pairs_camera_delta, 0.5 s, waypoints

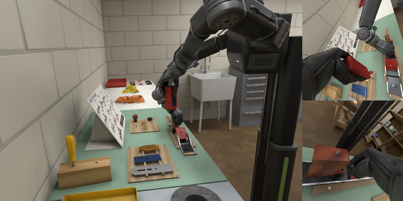R 149 131 1150, 6 94 35, 91 9 -41, 4, tips 13 31 104, 20 48 105, 5 47 106, -8 34 55, -18 33 50. L 91 -31 918, 6 96 29, 73 16 -66, 35, tips 3 -15 103, 19 -61 105, 5 -64 105, -11 -63 103, -24 -58 92. Base. Camera 1357, -3 -96 -27

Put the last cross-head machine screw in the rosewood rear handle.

R: position x=-35 y=-13 z=-17 rotation rx=-0.3 ry=+18.5 rz=+5.5 grip=+1 thumb thumb_x=+0 thumb_y=+0 thumb_z=+0 index index_x=+0 index_y=-1 index_z=+0 middle middle_x=+0 middle_y=+1 middle_z=-1 ring ring_x=-1 ring_y=+0 ring_z=+0 little little_x=+0 little_y=+0 little_z=+0 | L: position x=+0 y=-1 z=+0 grip=-14 thumb thumb_x=+11 thumb_y=-43 thumb_z=-19 index index_x=-2 index_y=+24 index_z=-9 middle middle_x=-1 middle_y=+15 middle_z=-5 ring ring_x=+1 ring_y=+9 ring_z=-2 little little_x=+0 little_y=+0 little_z=+0 | base forward=+0 left=+0 turn_left=+0.0
